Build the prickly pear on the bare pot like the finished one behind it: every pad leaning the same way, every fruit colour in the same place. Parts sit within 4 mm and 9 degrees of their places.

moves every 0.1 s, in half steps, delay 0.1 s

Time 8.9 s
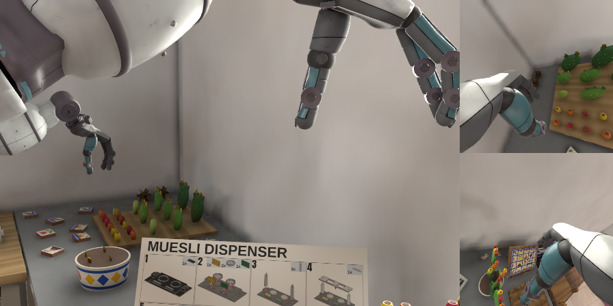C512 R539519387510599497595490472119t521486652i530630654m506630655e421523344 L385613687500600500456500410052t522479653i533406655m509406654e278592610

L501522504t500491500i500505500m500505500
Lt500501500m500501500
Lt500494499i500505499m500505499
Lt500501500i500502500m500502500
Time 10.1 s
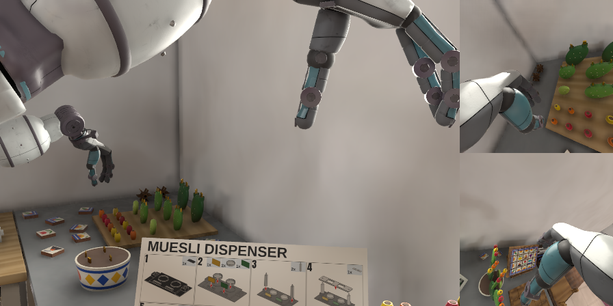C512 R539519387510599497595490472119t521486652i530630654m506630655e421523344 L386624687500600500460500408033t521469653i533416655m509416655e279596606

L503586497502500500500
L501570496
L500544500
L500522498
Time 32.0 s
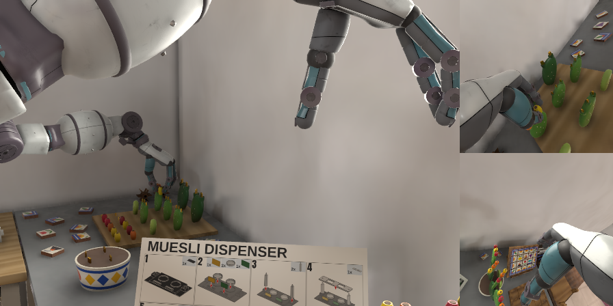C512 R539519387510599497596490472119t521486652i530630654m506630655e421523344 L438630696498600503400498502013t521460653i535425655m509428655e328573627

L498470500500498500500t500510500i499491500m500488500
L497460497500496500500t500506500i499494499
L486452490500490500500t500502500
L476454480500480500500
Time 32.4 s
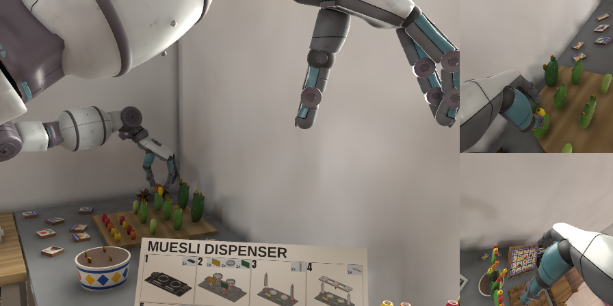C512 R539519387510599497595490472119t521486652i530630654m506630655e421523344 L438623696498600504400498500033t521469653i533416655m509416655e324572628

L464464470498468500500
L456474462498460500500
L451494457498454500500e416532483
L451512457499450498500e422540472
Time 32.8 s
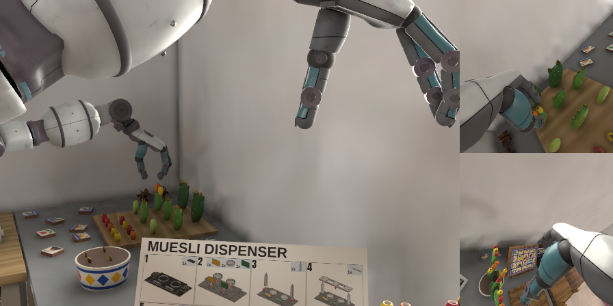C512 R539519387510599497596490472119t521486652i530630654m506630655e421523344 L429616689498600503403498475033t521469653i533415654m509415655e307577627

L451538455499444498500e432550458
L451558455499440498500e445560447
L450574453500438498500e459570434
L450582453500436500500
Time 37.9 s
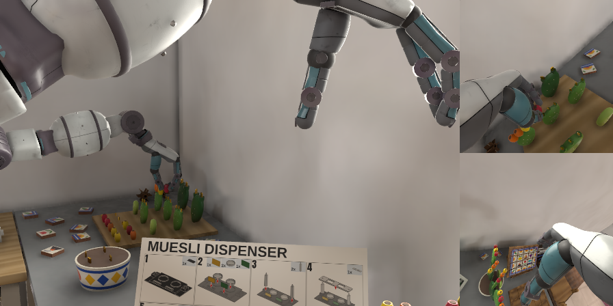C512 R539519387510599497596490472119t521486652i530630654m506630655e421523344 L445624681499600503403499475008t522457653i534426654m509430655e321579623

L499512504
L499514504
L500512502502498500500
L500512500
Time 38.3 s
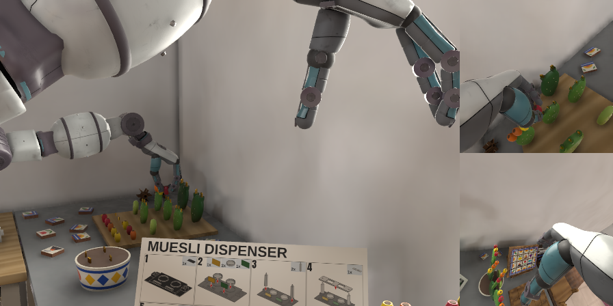C512 R539519387510599497596490472119t521486652i530630654m506630655e421523344 L445627682498600504403499475008t522457653i534426654m509430655e321580623

L500510500500500500500
L500508500
L500508500
hold
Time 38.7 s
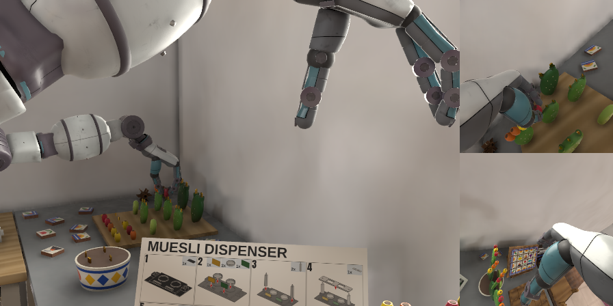C512 R539519387510599497595490472119t521486652i530630654m506630655e421523344 L445629682498600504403499475008t522457653i534426654m509430655e321581622

hold
hold
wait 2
L500508500t501497499i499501500m500502499
L500514500t500499500i500501500m500501500
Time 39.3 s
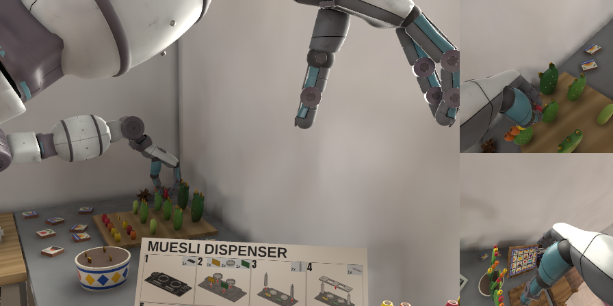C512 R539519387510599497595490472119t521486652i530630654m506630655e421523344 L445629682498600504403499475008t522457653i534426654m509430655e321581622

L500512500t500501500i500499500m500499500
hold
L500500500t500501500i500498500m500498500
L500498500t500501500m500498500
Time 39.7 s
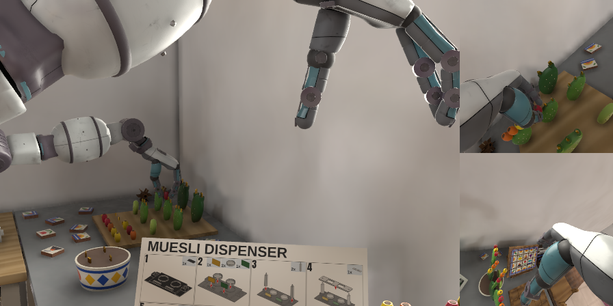C512 R539519387510599497596490472119t521486652i530630654m506630655e421523344 L445631682498600504403499475011t522458654i534425655m509429655e322581622

L500492500t500505500i500495500m500494500
L500484500t500508500i500492500m500489500
L500470500t500509500i500490500m500488500
L497460497i500494500
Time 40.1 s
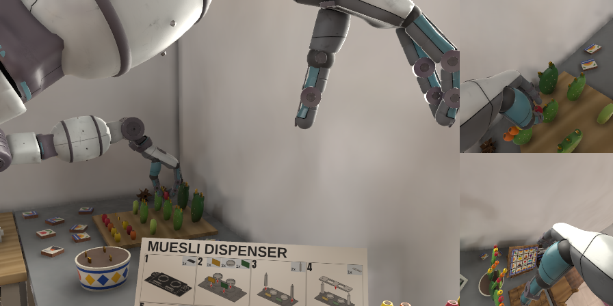C512 R539519387510599497596490472119t521486652i530630654m506630655e421523344 L445629682498600504403499475024t522464654i534418655m509421655e321580623

L486456490500494500500i500498500
L472460479500488500500i500501500
L455466466498478500500
L443476457498466500500
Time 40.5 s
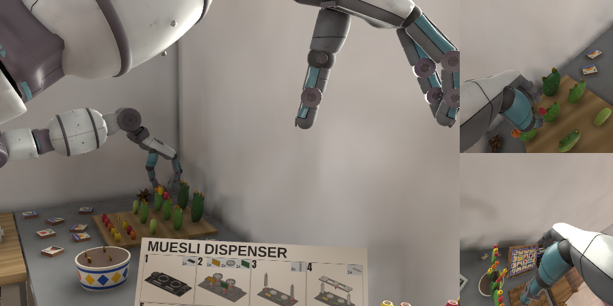C512 R539519387510599497596490472119t521486652i530630654m506630655e421523344 L441619679498600504405500469033t521468654i534415655m509415655e313580624

L434492449498456500500e428534474
L431504446498446500500e435546461
L433520446498440500500
L439540448498438500500
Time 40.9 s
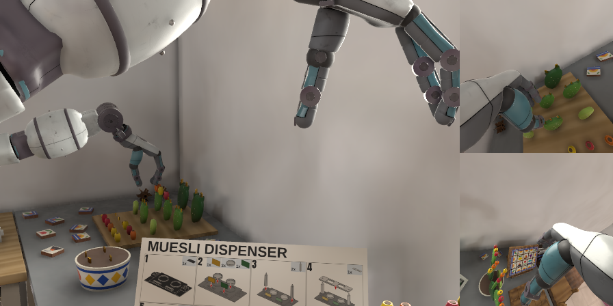C512 R539519387510599497595490472119t521486652i530630654m506630655e421523344 L426618668499600502422501438033t521469654i534415655m509415655e298589616

L449556456498442500500
L458572463500450500500
L469582474500462502500
L482582483500476502500
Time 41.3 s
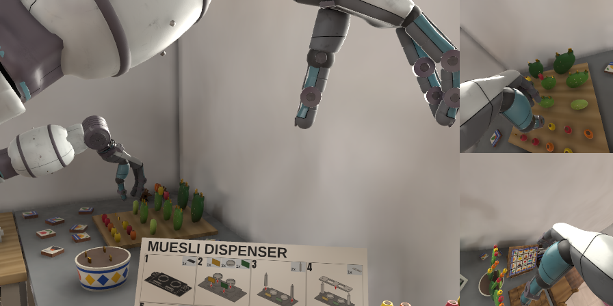C512 R539519387510599497596490472119t521486652i530630654m506630655e421523344 L415630659501600501452501412033t521469654i534415655m509415655e294601603

L492566492500488502500
L497546497501494502500
L500524500
L500512498500500500500
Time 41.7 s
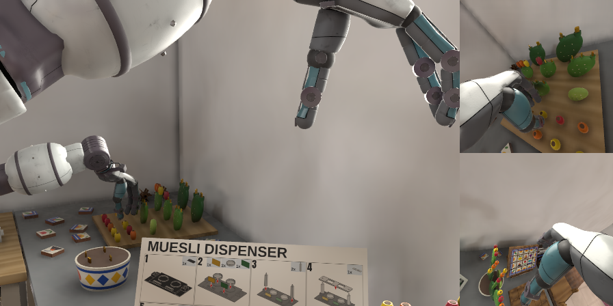C512 R539519387510599497595490472119t521486652i530630654m506630655e421523344 L414642658500600501460501408033t521469654i534415655m509415655e295604598

L500504498
hold
hold
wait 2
L498510500t500495500i500503500m500504500
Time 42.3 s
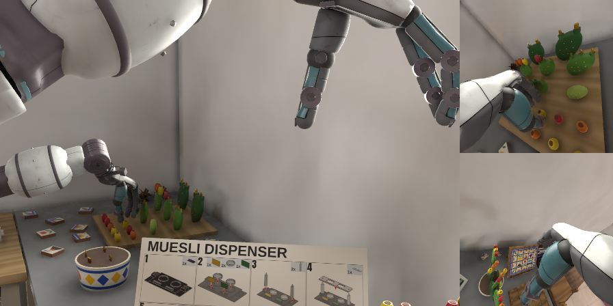C512 R539519387510599497596490472119t521486652i530630654m506630655e421523344 L414643658500600501460501408033t521469654i534415655m509415655e294605598

L496520499t500494500i500505500m500506500
L499526498t500494500i500505500
L500524500t500495500i500505500m500506500
L500520500t500495500i500505500m500506500
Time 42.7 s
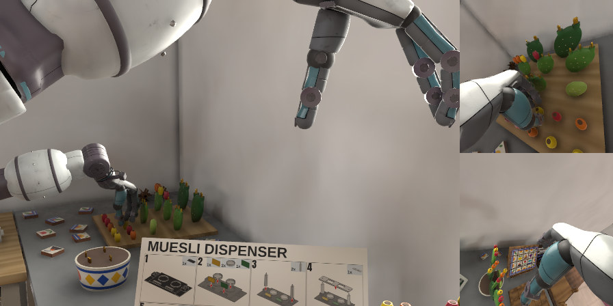C512 R539519387510599497596490472119t521486652i530630654m506630655e421523344 L413648657500600501460501408021t522462654i534421655m509421655e294606597

L500514500t500495500i500505500m500506500
Lt500495500i500505500m500506500
Lt500495500i500505500m500506500
L500500500t500500499i500505500m500501500
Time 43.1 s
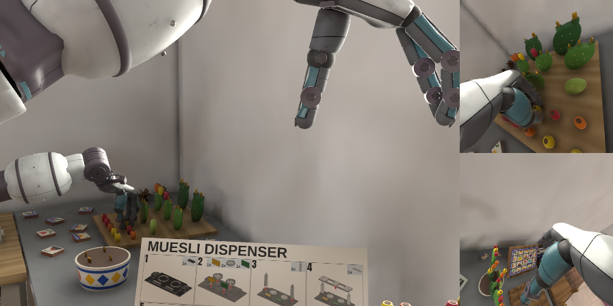C512 R539519387510599497595490472119t521486652i530630654m506630655e421523344 L413649657500600501460501408011t522458654i534426655m509427655e294606596

Lm500500499
Lt500494498i499501499m500504498
Lt500491498i499501499
L500496500t500492499i499500499
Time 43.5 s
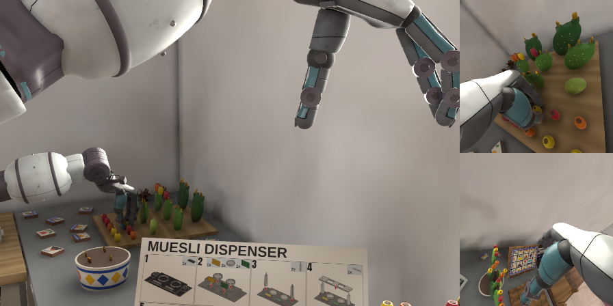C512 R539519387510599497596490472119t521486652i530630654m506630655e421523344 L413650657500600501460501408010t522458653i534428655m509428655e294606596

L500482500
L502464500500502500500t500494499i499502500
L510438502500512502500i500503499e500476535
L519416507500526502500
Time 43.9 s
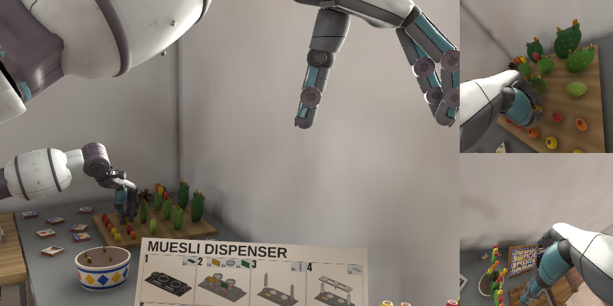C512 R539519387510599497595490472119t521486652i530630654m506630655e421523344 L414642658500600501457501410009t522457654i534427655m509428655e294604599

L533404515500544502500
L546404522499560504500t500493498
L558414531499568504500m499505498
L565432537500570502500t500492498
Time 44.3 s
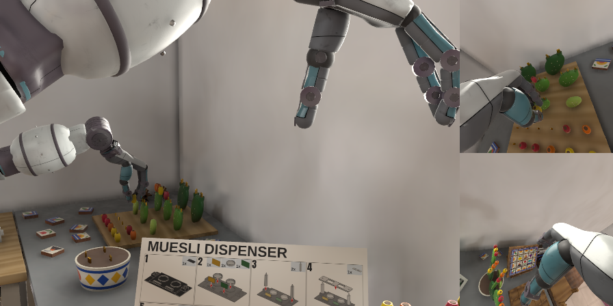C512 R539519387510599497595490472119t521486652i530630654m506630655e421523344 L423623662497600502425499434009t522457654i534428654m509428655e297591615

L573456545498566500500
L580476551498560500500
L579502548500550500500
L572520543500538498500
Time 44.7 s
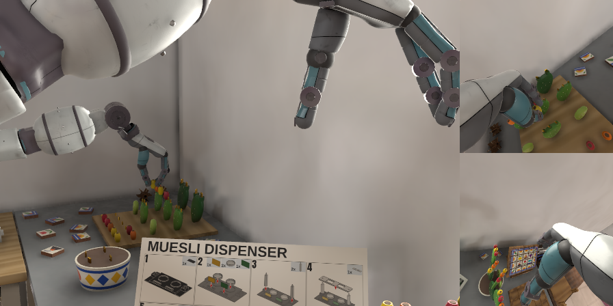C512 R539519387510599497595490472119t521486652i530630654m506630655e421523344 L440617671496600503404497472009t522457654i534428654m509428655e312579625

L550530529500522498500
L529526517500512498500
L513518507
L505510503t499494498
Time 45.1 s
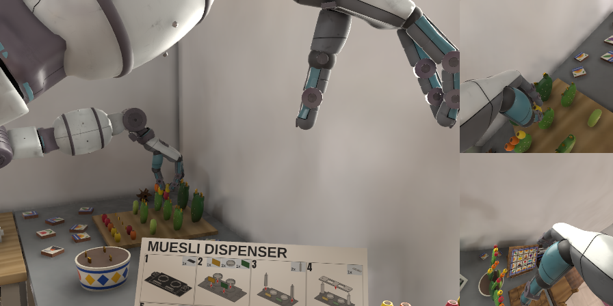C512 R539519387510599497596490472119t521486652i530630654m506630655e421523344 L447623676497600504401498484009t522457654i534428654m509428655e322578624

Lt499495498m500504498
hold
Li499501500
hold
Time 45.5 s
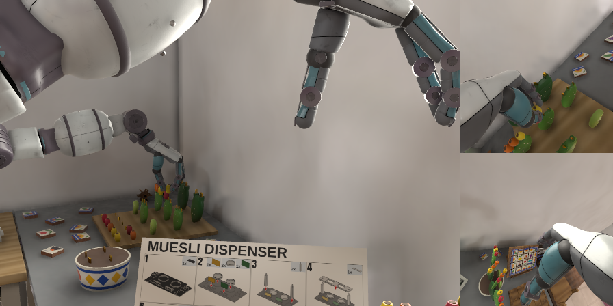C512 R539519387510599497596490472119t521486652i530630654m506630655e421523344 L448623676497600504401498484009t522457653i534428654m509428655e322578624

hold
L500500502502512500500
L500504502502520500500
L500506502500514500500
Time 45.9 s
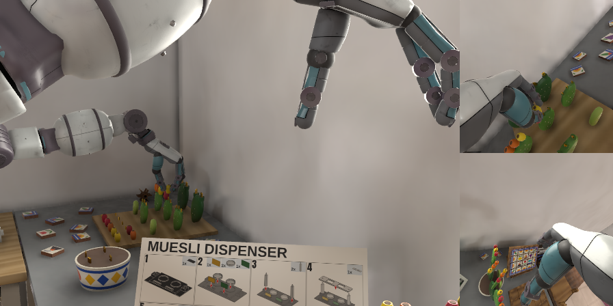C512 R539519387510599497595490472119t521486652i530630654m506630655e421523344 L448624676498600505400498491009t522457653i534427655m509428655e323578625

L500510500
L500510500
L500510500
L498510500
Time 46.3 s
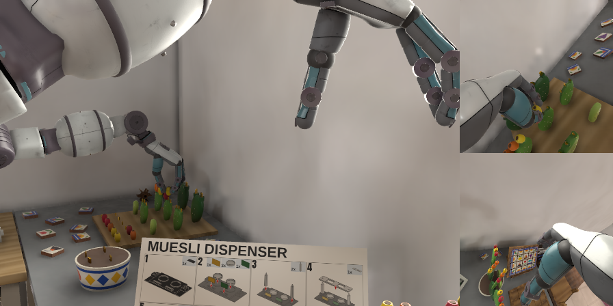C512 R539519387510599497596490472119t521486652i530630654m506630655e421523344 L448626676498600505400498493009t522457653i534427655m509428655e323578624

L498510500
L500510502
L501508502
hold
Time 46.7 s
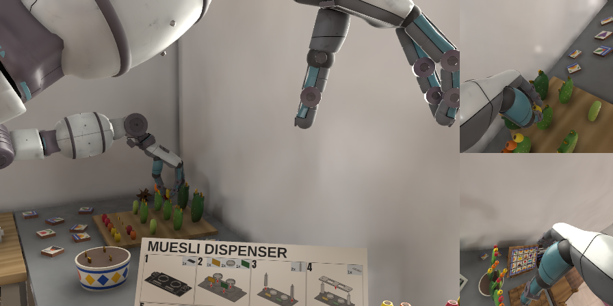C512 R539519387510599497595490472119t521486652i530630654m506630655e421523344 L447628676498600505400498493009t522457653i534427655m509428655e323578624

L500502498
hold
hold
hold
L500508502t500497499m500502499
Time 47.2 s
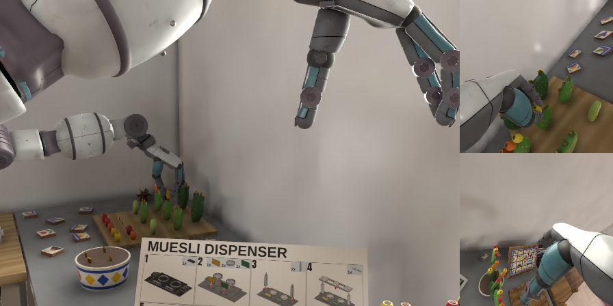C512 R539519387510599497595490472119t521486652i530630654m506630655e421523344 L447628676498600505400498493009t522457653i534427655m509428655e323579624

L500514500t501500500i500501500m500501500
L500512500t500501500i500499500m500499500
L500502500
L500498500t499501500i500498500m500498500
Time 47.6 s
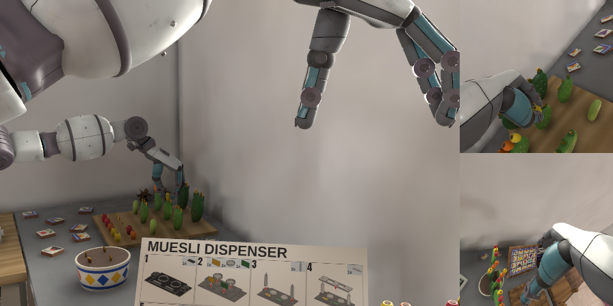C512 R539519387510599497596490472119t521486652i530630654m506630655e421523344 L447630676498600505400498493012t522459654i534427655m509427655e323579623

L500496500i500498500m500498500
L500492500t500505500i500494500m500494500
L500484500t500508500i500492500m500491500
L498472500t500509500i500491500m500490500
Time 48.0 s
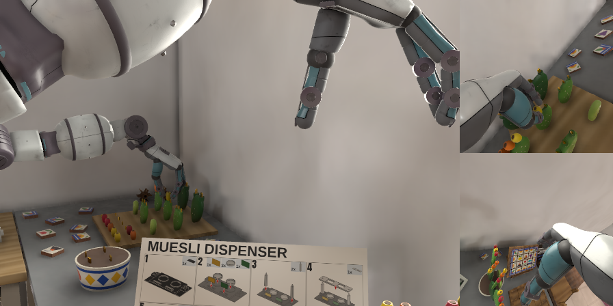C512 R539519387510599497596490472119t521486652i530630654m506630655e421523344 L447628676498600505400498493021t522463654i534421655m509421655e323579624

L494460499
L480458497500498500500
L460464496498496500500m500500499
L432482491498492500500
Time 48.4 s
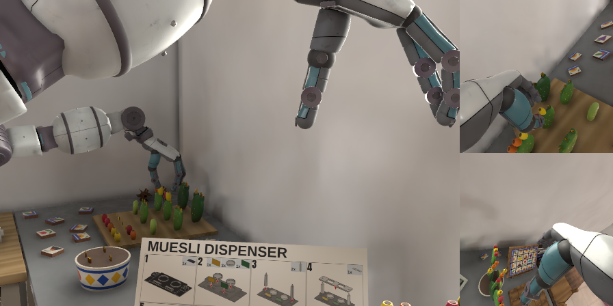C512 R539519387510599497596490472119t521486652i530630654m506630655e421523344 L443620676498600505400498492033t521469653i534415655m509415655e318577626

L408498488498490500500
L396518480496490499500e377492506
L395530476496490499500
L395542474496490499500
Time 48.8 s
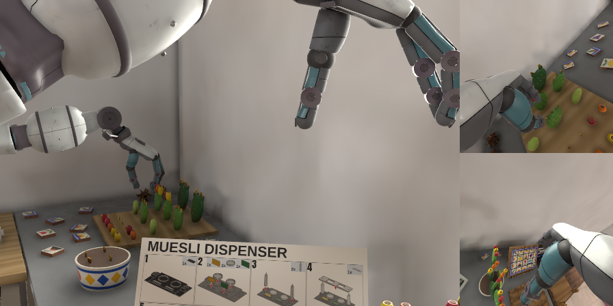C512 R539519387510599497596490472119t521486652i530630654m506630655e421523344 L422622672499600503401499484033t521469653i534415655m509416654e293576627

L401554469496492499500e401532459
L408560471496492499500e422562433
L420568474498492500500e436554435
L438562483498492500500e449530454
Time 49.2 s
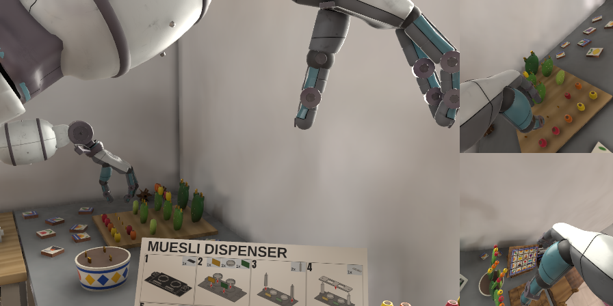C512 R539519387510599497596490472119t521486652i530630654m506630655e421523344 L402635666500600501403500478033t521469653i534415655m509416654e274585616

L465550491e472516472
L483538494
L496518499
L500510500
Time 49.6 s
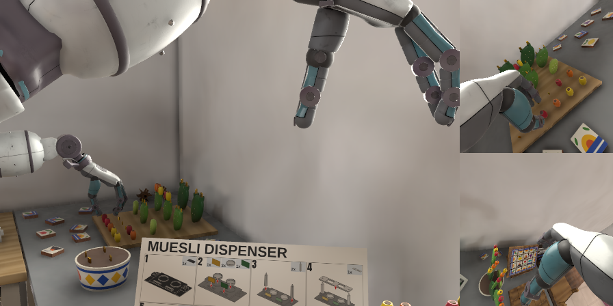C512 R539519387510599497595490472119t521486652i530630654m506630655e421523344 L397642664500600501403500476033t521469653i534415655m509416654e270587612

hold
hold
hold
hold
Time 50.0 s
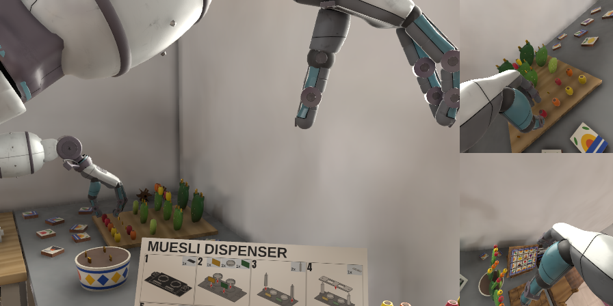C512 R539519387510599497595490472119t521486652i530630654m506630655e421523344 L397643664500600501403500476033t521469653i534415655m509416654e270587612

hold
L497512497500498502500t500496500i500503500m500502500
L496522493t500494500i500505500m500504500
L498528493t500494500i500505500m500504500
L500524500t500495500i500506500m500504500
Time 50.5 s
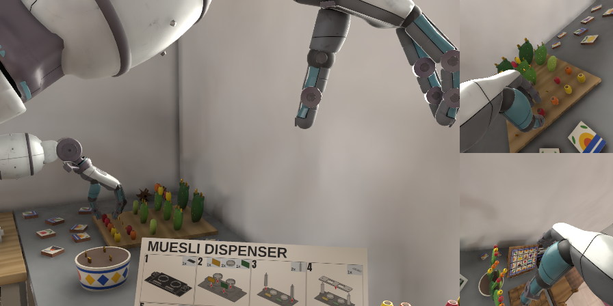C512 R539519387510599497596490472119t521486652i530630654m506630655e421523344 L396646663499600500403499475026t522465654i534419655m509418654e270589610

L500518502t500495500i500506500m500504500
L500512500t500495500i500506500m500504500
Lt500495500i500506500m500504500
L500502500t500495500i500506500m500504500
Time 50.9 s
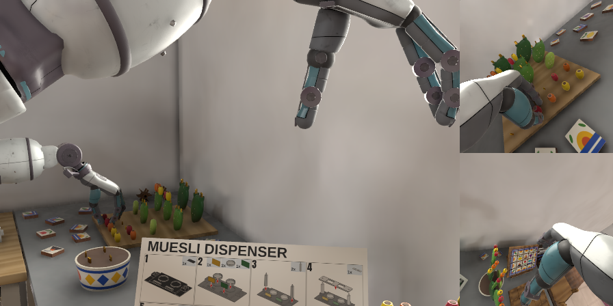C512 R539519387510599497596490472119t521486652i530630654m506630655e421523344 L396649663499600500403499475014t522459654i534426655m509423654e270589610

Lt500495500i500506500m500504501
Lt500500499i500501499m500505500
Lt500496498i499503498m500501499
Lt500492497i499504498m500501498
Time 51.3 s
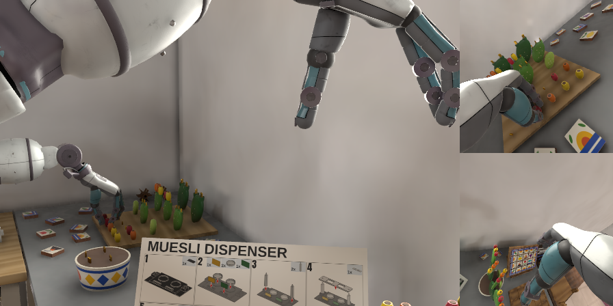C512 R539519387510599497595490472119t521486652i530630654m506630655e421523344 L396649663499600500403499475010t522458654i534429655m509426655e270589610

L500498500t500493499i499503500m500500499
L500484500t500495499
L502468500i499503499m500502499
L512448501
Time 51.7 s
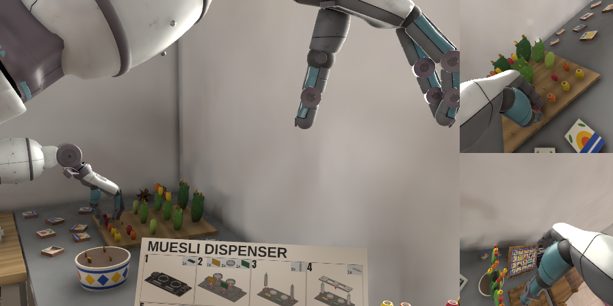C512 R539519387510599497596490472119t521486652i530630654m506630655e421523344 L396647663499600500403499475009t522456653i534429655m509425655e270588611

L529432501500504500500
L554420505502508500500
L578418509501510502500
L597424516501510502500e597482543
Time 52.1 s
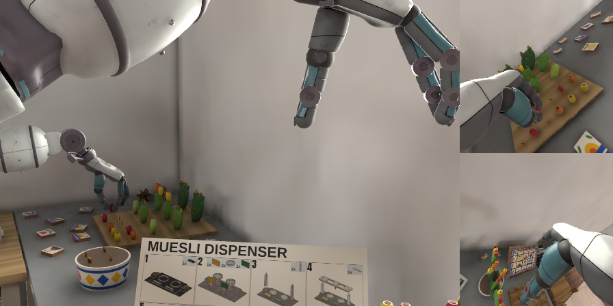C512 R538519387510599497595490472119t521486652i530630654m506630655e421523344 L405632664499600502402500478009t522457653i534429655m509425654e278584618

L609436519502510500500t501495498e613488534
L615448518502510500500e621488526
L615454518502510500500t501494498e625486519
L606472514502510500500
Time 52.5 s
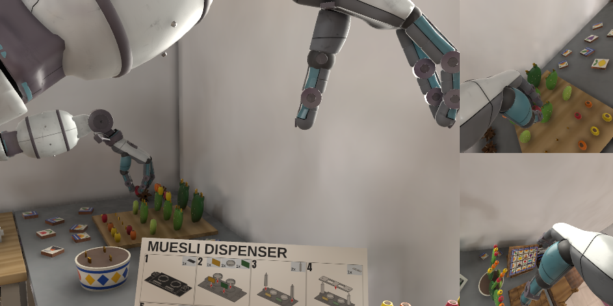C512 R539519387510599497595490472119t521486652i530630654m506630655e421523344 L428619668498600503401498486009t522457653i534429655m509425654e304581624

L592490511502508500500t500494499
L572510508502506499500i499504499m500503499
L550524506
L526532502
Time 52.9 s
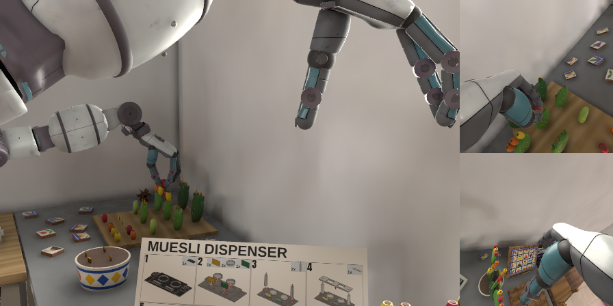C512 R539519387510599497595490472119t521486652i530630654m506630655e421523344 L447618670497600504400497492009t522456653i534429655m509425654e322579623

L510530500
L502520500
L500510500
hold
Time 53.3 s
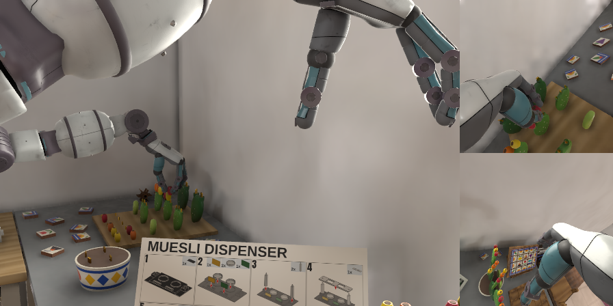C512 R539519387510599497596490472119t521486652i530630654m506630655e421523344 L449624671498600504400498492009t522456653i534429655m509425654e324580622

L500502500500502500500
hold
hold
hold
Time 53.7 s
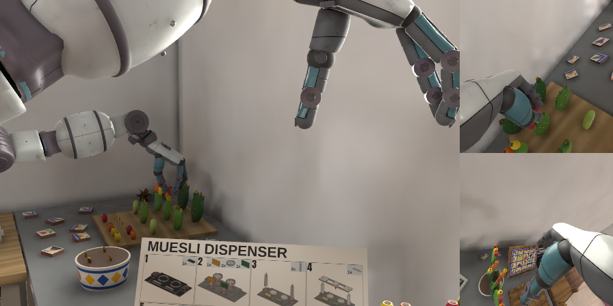C512 R539519387510599497595490472119t521486652i530630654m506630655e421523344 L449624671498600504400498493009t522456653i534429655m509425654e324580622

L500510500502500500500
L500520500502502500500
L500522498
L500516500
L500512500
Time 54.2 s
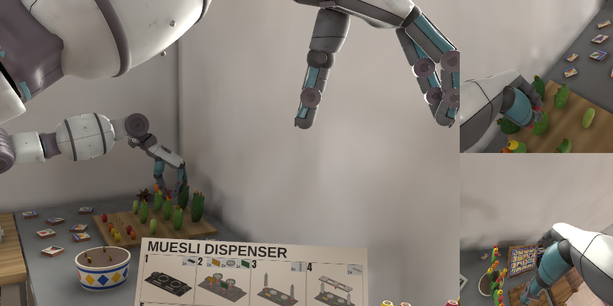C512 R539519387510599497596490472119t521486652i530630654m506630655e421523344 L449627671497600505400498493009t522456653i534429655m509425654e324581621

L500510500
hold
hold
hold
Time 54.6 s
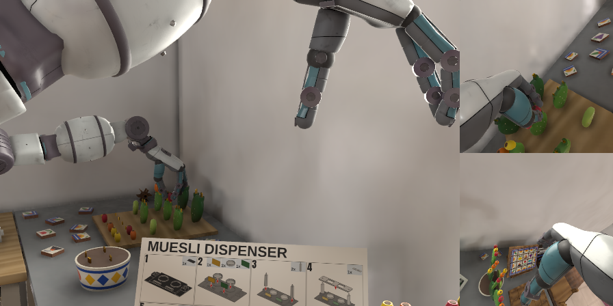C512 R539519387510599497595490472119t521486652i530630654m506630655e421523344 L449629671498600505400498493009t522456653i534429655m509425654e324582621

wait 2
L500508500t500497499i500502499m500501499
L500514500t500501500i500501500m500501500
L500512500i500499500m500499500
Lm500499500
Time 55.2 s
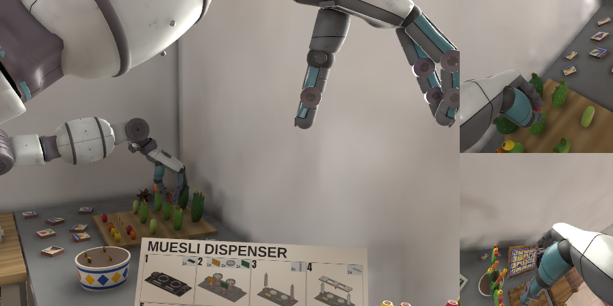C512 R539519387510599497596490472119t521486652i530630654m506630655e421523344 L450631671498600505400498493011t521458653i534429655m509425654e324582621

L500500500t500501500i500498500m500498500
L500498500i500498500m500498500
L500492500t500505500i500494500m500494500
L500484500t500508500i500490500m500492500
